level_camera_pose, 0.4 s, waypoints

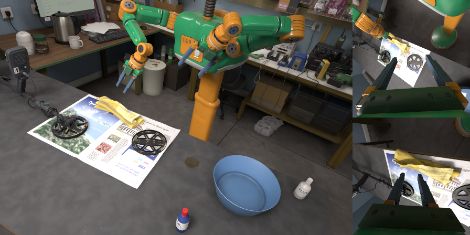R -197 579 937, -46 89 3, 78 42 -47, 36. L 98 375 791, -41 85 34, 91 42 5, 80. Camera 721, 7 61 79, 99 -11 0
R451645484454589503578542453036 L525594448459585534591542505080

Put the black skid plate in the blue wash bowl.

L510592437419545538547510588080
